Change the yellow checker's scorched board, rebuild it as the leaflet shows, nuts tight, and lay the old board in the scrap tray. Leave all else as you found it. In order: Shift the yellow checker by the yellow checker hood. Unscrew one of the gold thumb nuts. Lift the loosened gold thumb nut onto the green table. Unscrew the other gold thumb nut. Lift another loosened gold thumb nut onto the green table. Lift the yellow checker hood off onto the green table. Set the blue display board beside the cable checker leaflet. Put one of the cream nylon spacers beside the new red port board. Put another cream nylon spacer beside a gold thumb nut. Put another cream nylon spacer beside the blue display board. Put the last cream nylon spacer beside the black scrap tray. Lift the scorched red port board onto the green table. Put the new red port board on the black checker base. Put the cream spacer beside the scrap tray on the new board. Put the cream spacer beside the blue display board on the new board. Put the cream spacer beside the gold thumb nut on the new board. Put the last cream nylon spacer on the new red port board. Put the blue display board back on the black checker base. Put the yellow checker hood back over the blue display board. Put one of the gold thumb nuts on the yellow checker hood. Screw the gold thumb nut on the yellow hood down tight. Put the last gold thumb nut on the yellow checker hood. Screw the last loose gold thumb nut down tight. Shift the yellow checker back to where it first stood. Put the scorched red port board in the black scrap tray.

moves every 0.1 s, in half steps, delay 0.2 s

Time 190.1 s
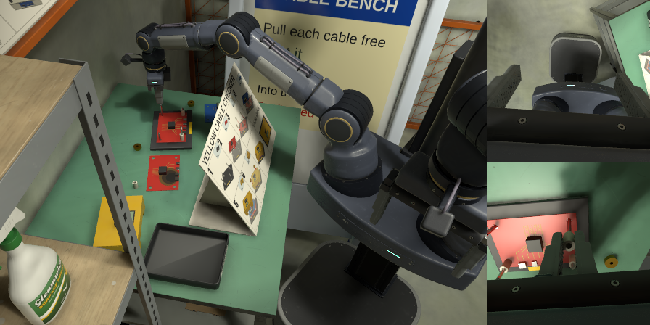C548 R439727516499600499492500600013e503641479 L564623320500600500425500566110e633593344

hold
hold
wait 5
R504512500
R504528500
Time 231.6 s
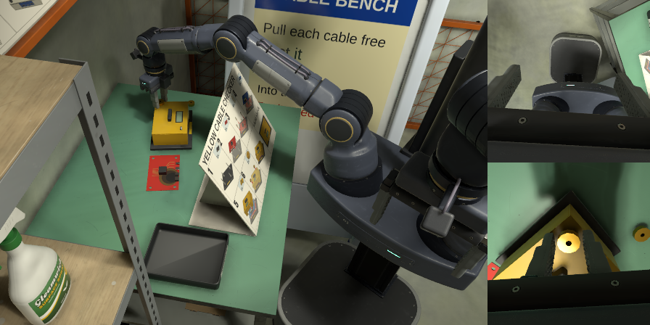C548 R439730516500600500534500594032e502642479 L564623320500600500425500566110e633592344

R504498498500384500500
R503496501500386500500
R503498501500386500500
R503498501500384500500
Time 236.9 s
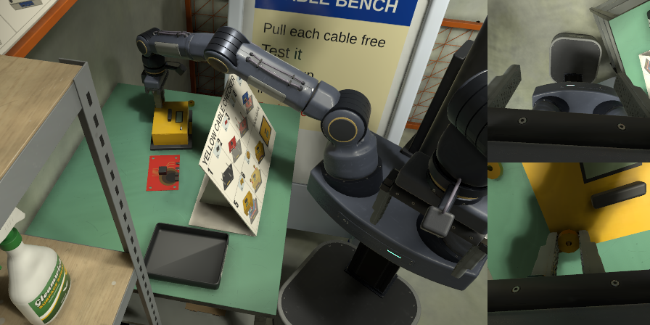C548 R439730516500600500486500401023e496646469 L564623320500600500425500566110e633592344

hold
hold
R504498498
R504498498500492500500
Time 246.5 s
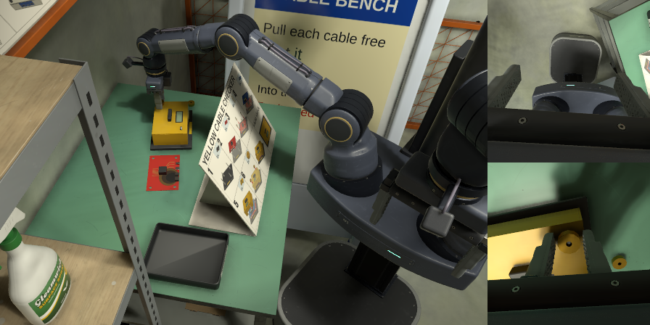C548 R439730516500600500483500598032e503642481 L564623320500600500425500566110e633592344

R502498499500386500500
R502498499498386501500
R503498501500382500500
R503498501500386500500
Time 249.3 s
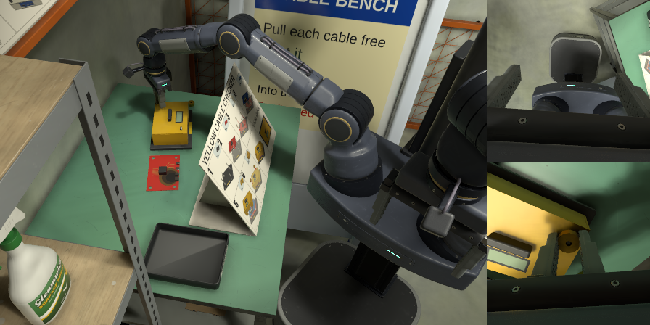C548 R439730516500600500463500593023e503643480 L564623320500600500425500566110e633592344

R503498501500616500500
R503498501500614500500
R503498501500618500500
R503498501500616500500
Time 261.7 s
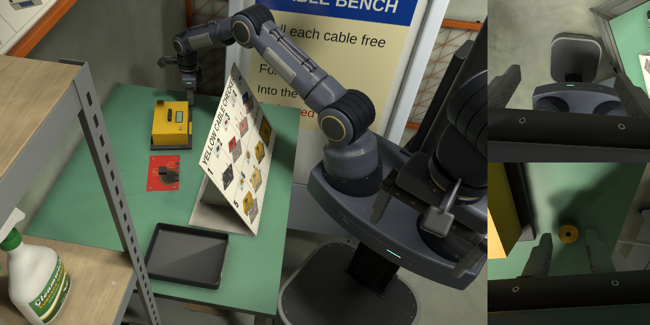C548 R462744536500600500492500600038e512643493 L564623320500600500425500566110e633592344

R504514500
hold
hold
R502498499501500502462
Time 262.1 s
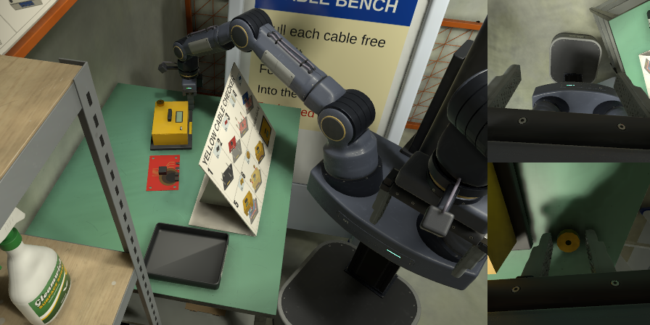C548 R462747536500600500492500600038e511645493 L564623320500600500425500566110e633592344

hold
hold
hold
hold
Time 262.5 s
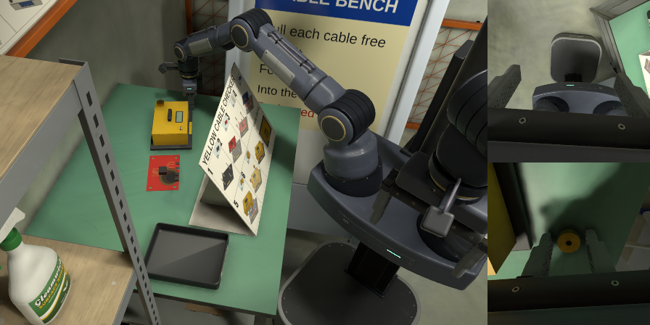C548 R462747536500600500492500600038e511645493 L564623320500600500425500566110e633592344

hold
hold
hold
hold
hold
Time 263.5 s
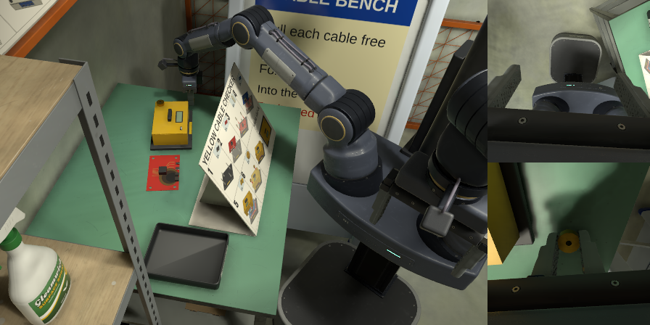C548 R462741536499600501492499600023e512641492 L564623320500600500425500566110e633592344

R500410458498436501500
R499428428498420501500
R498458403500418500500
R494480390500416500500
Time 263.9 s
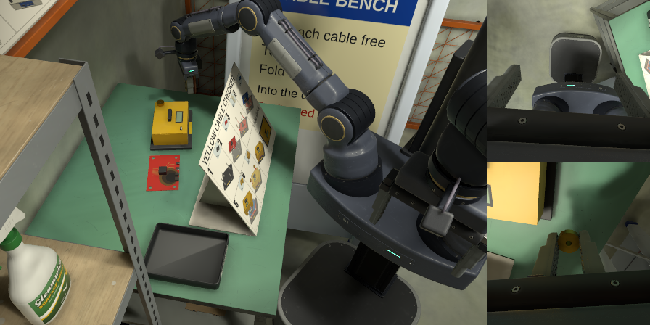C548 R462724528499600500456500590023e517627487 L564623320500600500425500566110e633592344

R494490385500416500500
R495494387499416498500
R496498389499418498500
R496510398500424500500
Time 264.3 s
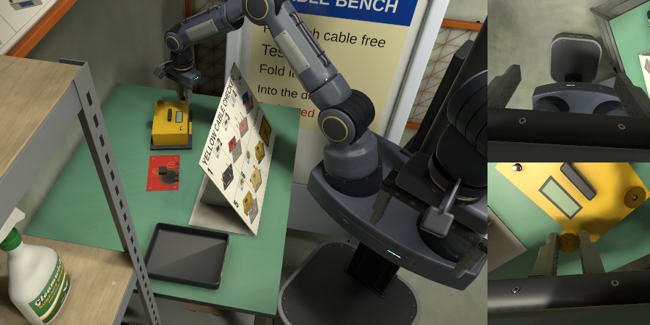C548 R460721505500600500412500547023e519618480 L564623320500600500425500566110e633592344

R498520417498434501500
R500522449498458501500
R501516484
R502508499
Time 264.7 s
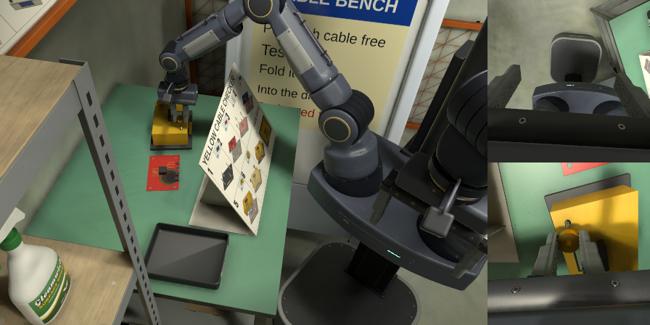C548 R459725488500600500400500503023e518616476 L563623320500600500425500566110e633592344

R503502501500500500500
hold
hold
R503500501
R503504501
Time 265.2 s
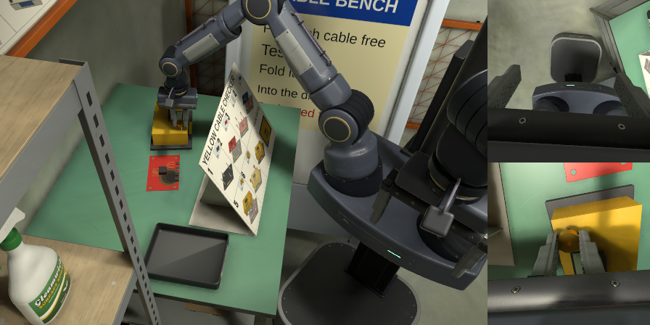C548 R459726487500600500400500502023e518617477 L564623320500600500425500566110e633592344

R503504501
R503504501
R504504500
R504506500
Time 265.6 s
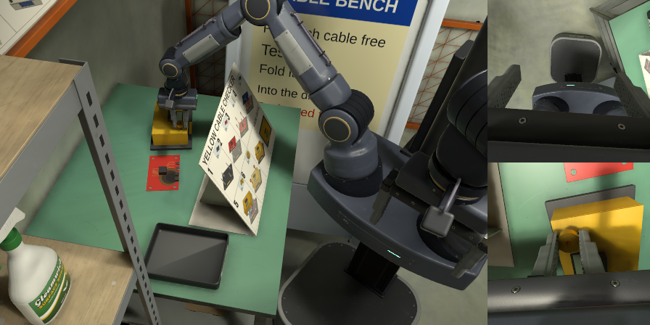C548 R459728487500600500400500502023e517618477 L564623320500600500425500566110e633592344

hold
hold
hold
R502500499e501504506
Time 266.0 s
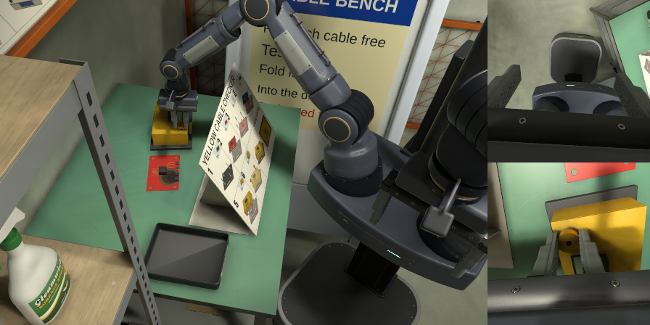C548 R459729487500600500400500502023e517618477 L564623320500600500425500566110e633592344

R502504499
R503506501
R503502501500508500500
R503500501500544500500
R503500501501582502500
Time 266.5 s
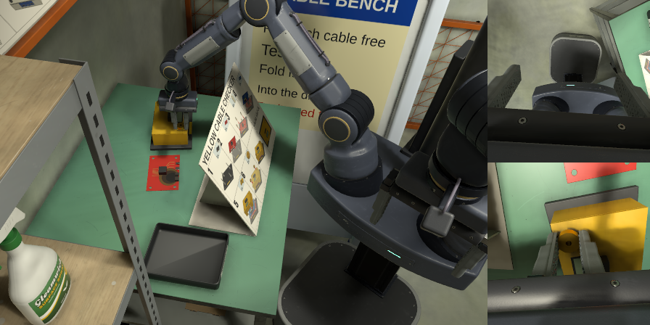C548 R459730487500600500400500503023e517619478 L564623320500600500425500566110e633592344

R503500501500602500500
R503500501500608500500
R503500501500608500500
R503500501500608500500
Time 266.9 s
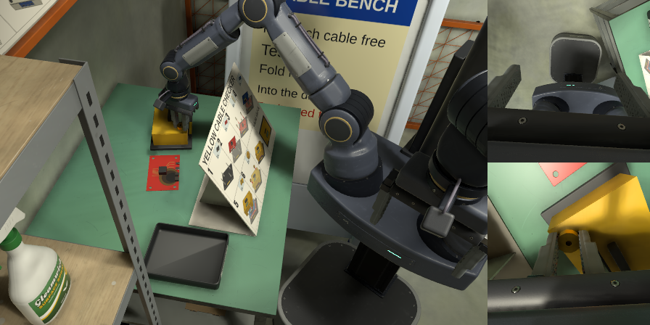C548 R459730487500600500424500565023e515618474 L564623320500600500425500566110e633592344

R503500501502606499500
R501500502502608499500
R501500502500606500500
R501500502501606502500
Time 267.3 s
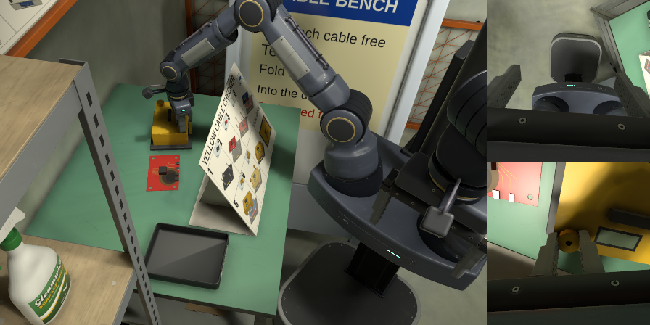C548 R459730487500600500492500600023e513617469 L564623320500600500425500566110e633592344

R501500502501608502500
R501500502500608500500e491502482
R501500502500608500500
R501500502503610501500
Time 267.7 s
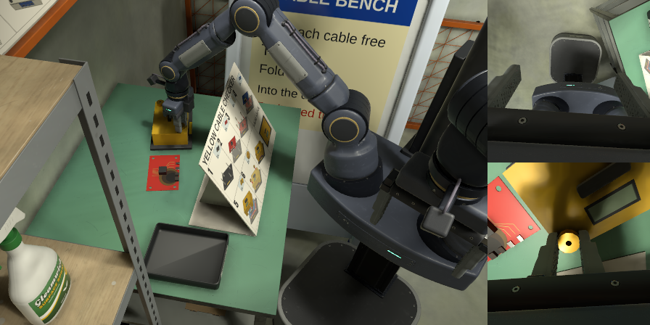C548 R459730487500600500563500578023e511617464 L564623320500600500425500566110e633592344

R501500502503608501500
R501500502500608500500
R503500501500608500500
R503498501500608500500
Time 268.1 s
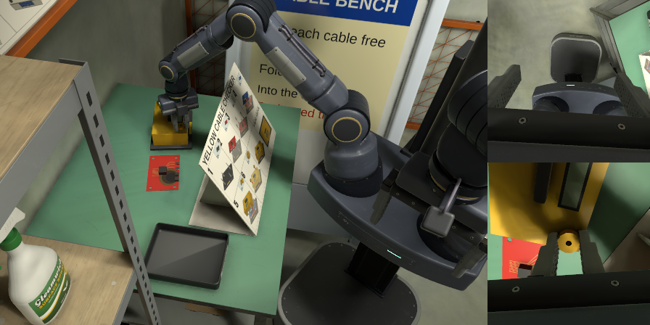C548 R459730487500600500598500521023e508617459 L564623320500600500425500566110e633592344

R503498501502606499500
R503496501502608499500
R503496501500608500500
R503494501502608499500
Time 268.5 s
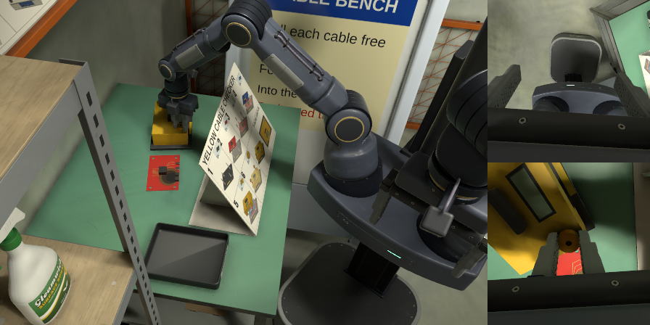C548 R459730487500600500585499447023e506618453 L563623320500600500425500566110e633592344

R503494501502606499500
R503492501503598501500
R503492501501564502500
R503492501500526500500
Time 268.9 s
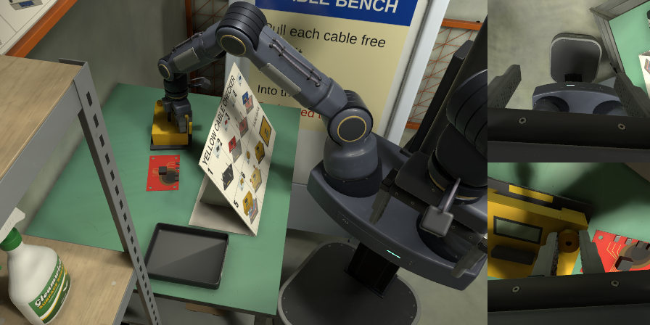C548 R459730487500600500515500401023e504620447 L563623320500600500425500566110e633592344

hold
hold
R503492501501500502510
R503492501501500502509
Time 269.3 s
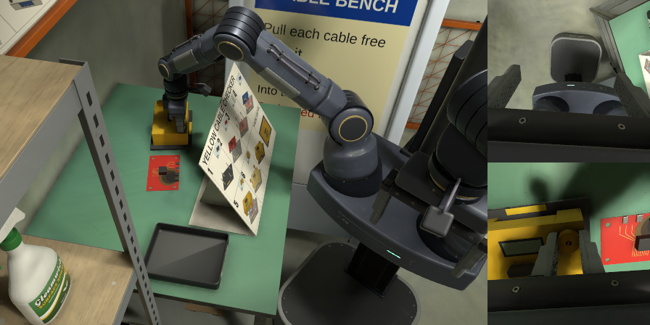C548 R459730487500600500504500400023e503621447 L563623320500600500425500566110e633592344

hold
hold
hold
hold
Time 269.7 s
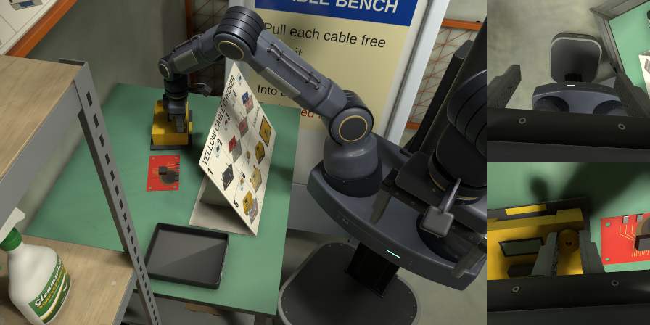C548 R459729488500600500503500400032e503620447 L564623320500600500425500566110e633592344

R504500498499492498500
R502500499499454498500e507496519
R503500501500412500500
R504498503500388500500
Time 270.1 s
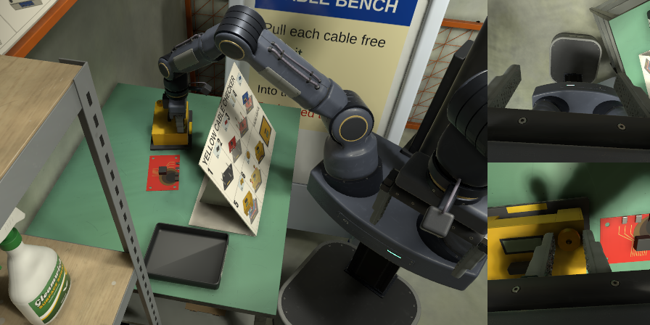C548 R459729487500600500526500403032e504620448 L563623320500600500425500566110e633592344

R504498500500386500500
R502498499498384501500
R504500498498382501500
R503498501500384500500
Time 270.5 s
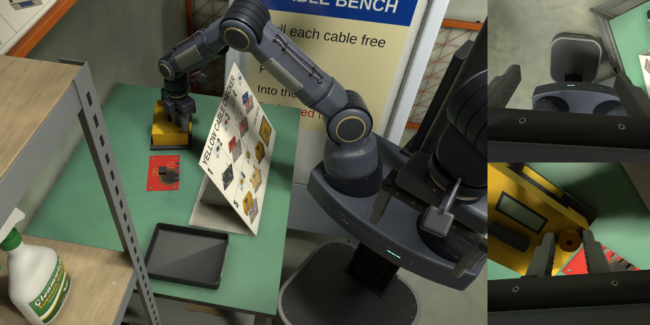C548 R459729487500600500589500454032e507618454 L564623320500600500425500566110e633593344

R503498501500386500500
R502498499500386500500
R503498501500386500500
R503498501500384500500
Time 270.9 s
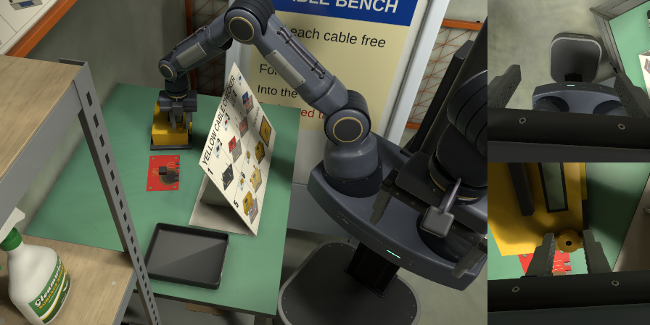C548 R459729487500600500594500534032e509617460 L564623320500600500425500566110e633593344

R503498501500384500500
R502498499500386500500
R502498499500384500500
R502500499500382500500
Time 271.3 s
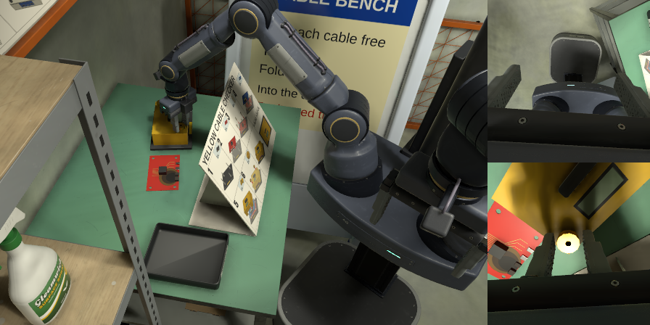C548 R459729488500600500547500588032e511617465 L564623320500600500425500566110e633593344

R504500500499386498500
R504498500499386498500
R503498501500386500500
R503498501500384500500e513504532
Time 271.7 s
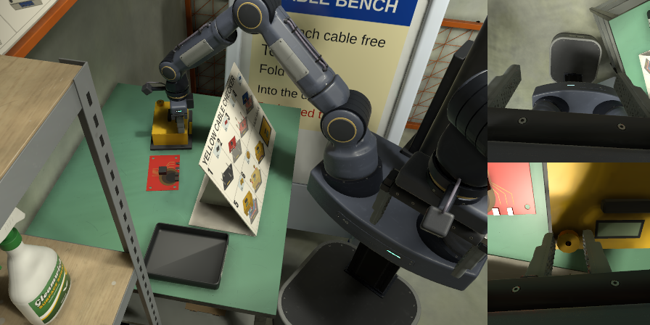C548 R459730487500600500456500590032e513617470 L564623320500600500425500566110e633593344

R502498499500384500500
R503498501498386501500
R502500499498386501500
R503498501500384500500
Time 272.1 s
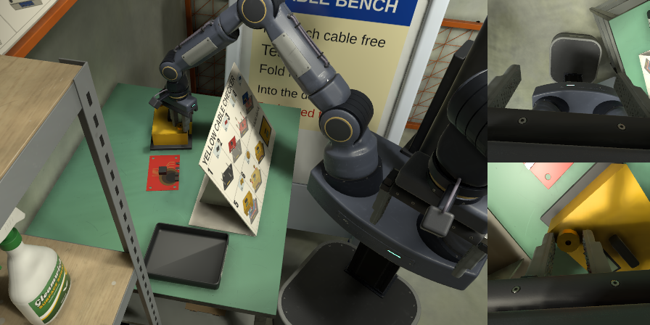C548 R459730487500600500407500538032e516618476 L564623320500600500425500566110e633592344

R503498501500384500500
R503498501500386500500
R503498501500392500500
R502498499500430500500
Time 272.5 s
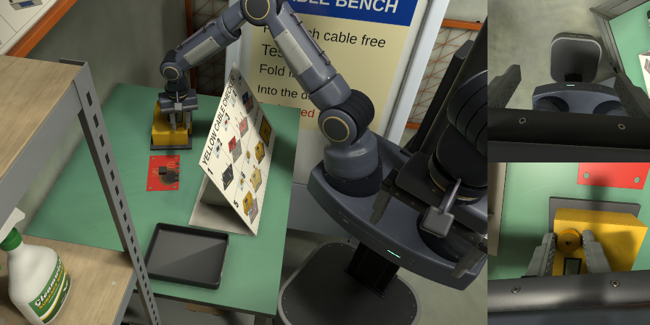C548 R459730488501600500410500457032e518620481 L564623320500600500425500566110e633592344

R502498499498474501500
hold
R503498501501500502468
hold
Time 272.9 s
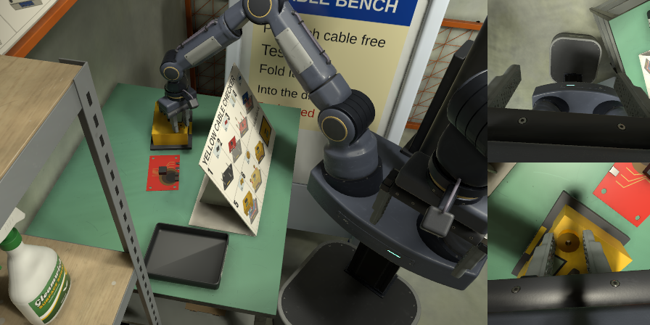C548 R459730487500600500428500431032e519621482 L564623320500600500425500566110e633592344

hold
hold
hold
hold
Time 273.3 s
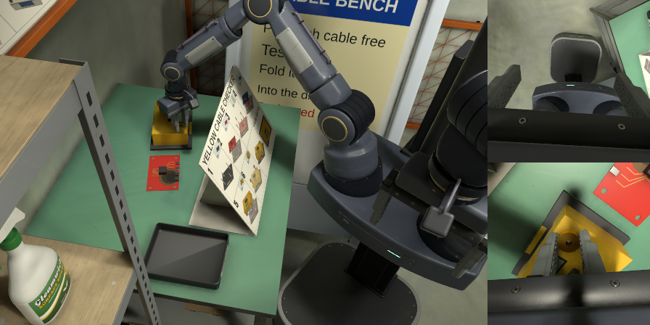C548 R459730487500600500428500431023e519620482 L564623320500600500425500566110e633592344

R503498501500508500500
R503498501500546500500
R503498501500590500500
R503498501500612500500
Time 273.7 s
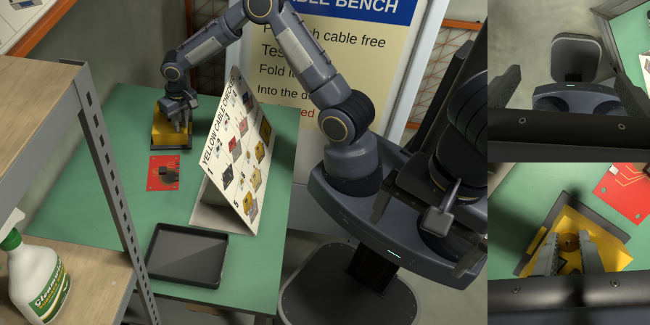C548 R459730487500600500419500441023e518620481 L564623320500600500425500566110e633592344

R502498499500614500500
R502498499500614500500
R502498499500614500500
R502498499500616500500
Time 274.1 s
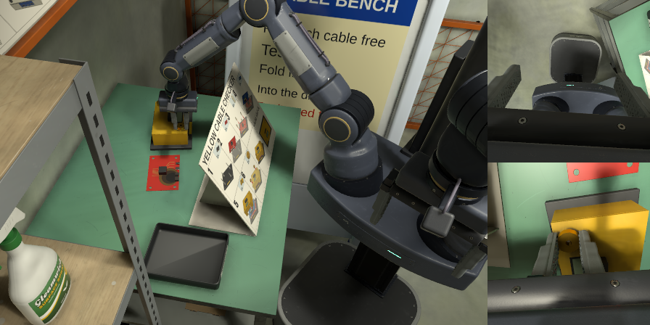C548 R459730487500600500402500518023e516618476 L564623320500600500425500566110e633592344

R502498499501616502500e491498482
R502498499501616502500
R500498500500616500500
R501498502500614500500
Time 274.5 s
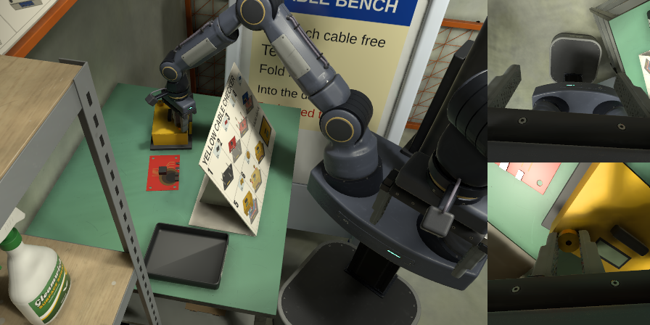C548 R459730487500600500457500590023e514617472 L564623320500600500425500566110e633593344

R501498502501616502500
R501498502501616502500
R501498502501616502500
R501498502501616502500
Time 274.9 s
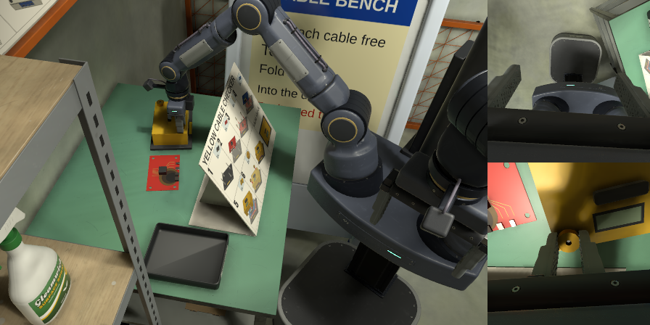C548 R459730487500600500539500592023e512617467 L563623320500600500425500566110e633593344

R501498502502614499500
R501498502502616499500
R501498502503616501500
R502498504503616501500
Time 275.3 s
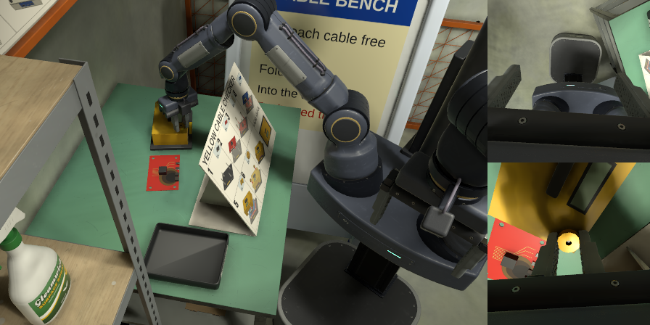C548 R459730487501600499590500543023e509617461 L564623320500600500425500566110e633592344

R502498504501614502500
R502498504500614500500
R504498503502618499500
R504498503502618499500e489506477
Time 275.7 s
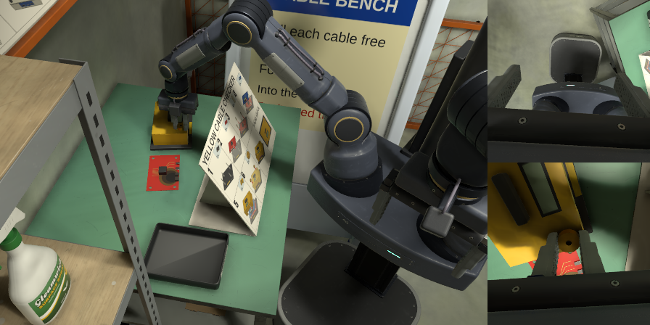C548 R459730487500600499588499452023e507618455 L564623320500600500425500566110e633592344

R504498503502614499500
R504498503502616499500
R504498503502610499500
R503498501502568499500
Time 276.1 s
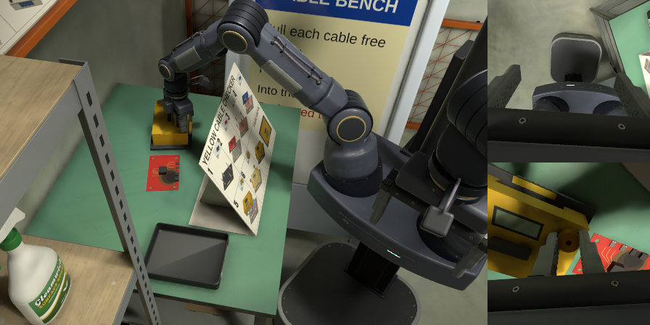C548 R459730487500600499523499403023e504620450 L564623320500600500425500566110e633592344

hold
R503498501500504500500
hold
hold
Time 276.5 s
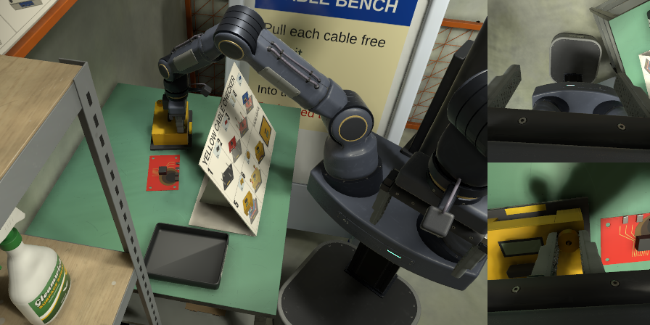C548 R459730487500600499503499400023e503621448 L564623320500600500425500566110e633592344

R503498501500500500510
R503498501500500500509
hold
hold
R504498500500492500500
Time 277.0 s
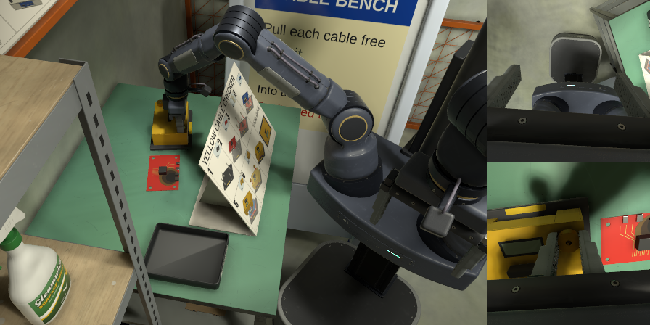C548 R459730488500600500503500400033e503621448 L564623320500600500425500566110e633592344

R504498498500452500500
R504498498500412500500
R503498501500392500500
R503498501500384500500
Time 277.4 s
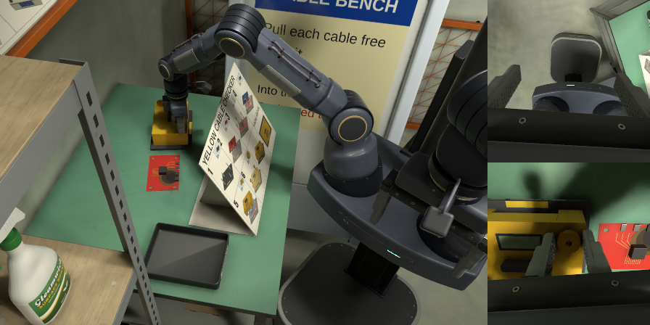C548 R459730487501600500534500406032e504620450 L564623320500600500425500566110e633592344

R503498501500384500500
R503496501498382501500
R503498501498384501500
R502498499500386500500
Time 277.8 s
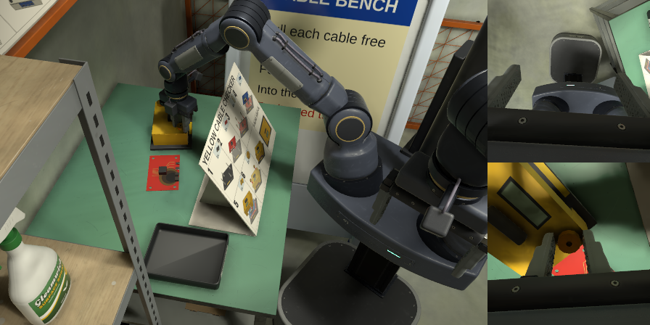C548 R459730487500600500593500464032e507618456 L564623320500600500425500566110e633592344

R502498499500386500500
R502498499500388500500
R503498501500386500500
R504498500500384500500
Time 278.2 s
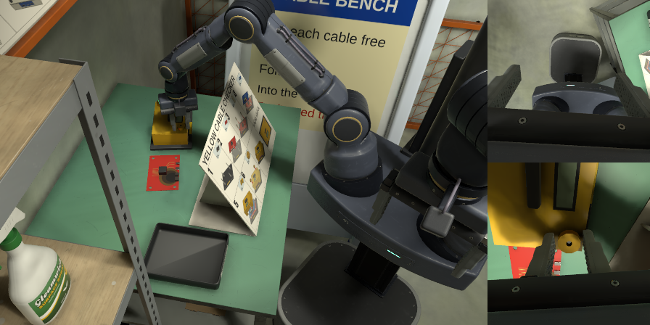C548 R459730487500600500584500554032e509617461 L564623320500600500425500566110e633592344

R503496501500386500500
R502498499500384500500
R502498499500384500500
R503498501499386498500e513504532
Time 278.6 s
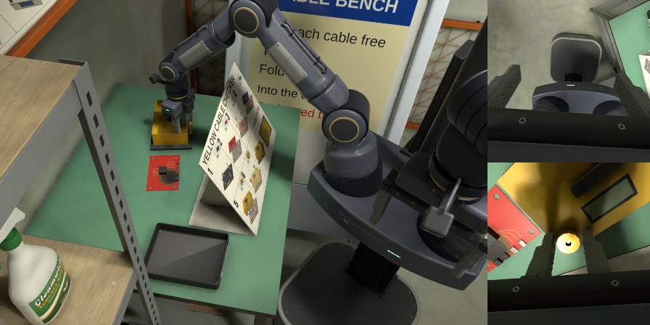C548 R459730487500600501527500596032e512617466 L564623320500600500425500566110e633592344

R503498501499384498500
R503498501500386500500
R504498498498384501500
R503498501498384501500
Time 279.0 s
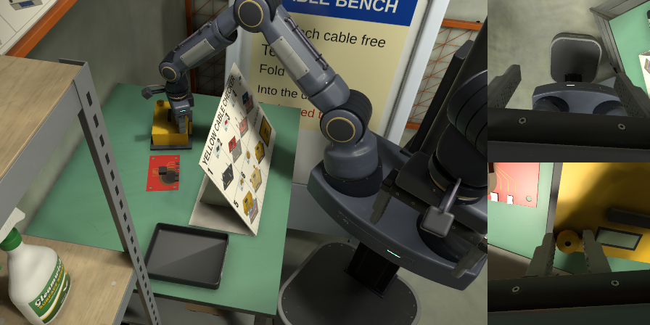C548 R459730487500600500447500585032e514618472 L564623320500600500425500566110e633592344

R503498501500386500500
R502498499500386500500
R502498499500384500500
R503498501500382500500
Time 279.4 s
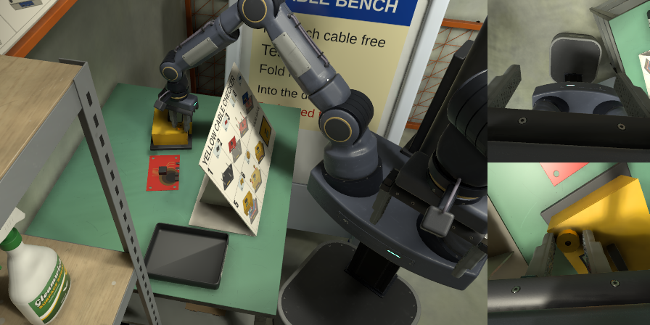C548 R459730487500600500402500518032e516619477 L564623320500600500425500566110e633592344

R503498501500384500500
R503498501500394500500
R502498499498432501500
R504498498498474501500
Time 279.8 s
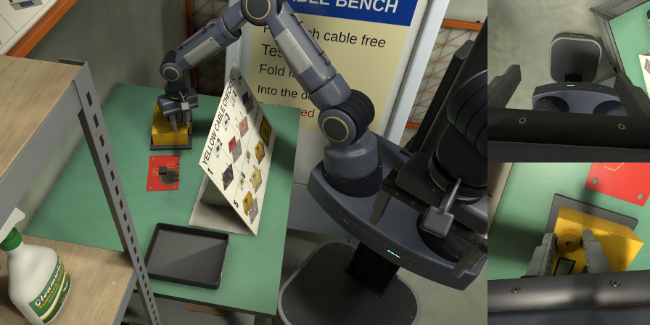C548 R459730487501600500420501440032e518620481 L564623320500600500425500566110e633592344

hold
R503498501501502502468
hold
R503498501500500500500
